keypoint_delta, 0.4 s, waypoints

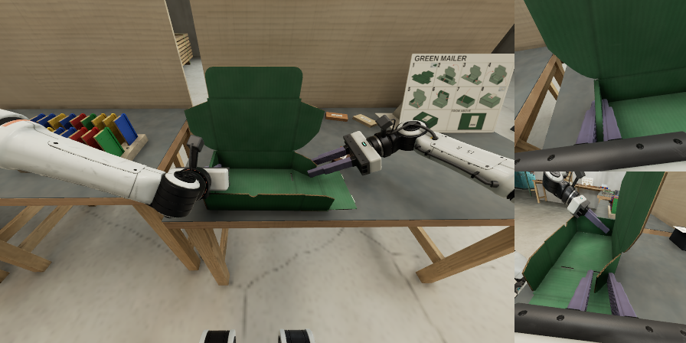R 165 359 386, -89 45 1, 0 -1 100, 31. L -131 368 395, 1 55 83, 100 0 -1, 9. Base. Head 0 44. Camera 1181, 0 70 72, 100 0 0

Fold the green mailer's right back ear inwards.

R452505479496492503495493494 L500502500489498502507498501 B500500500
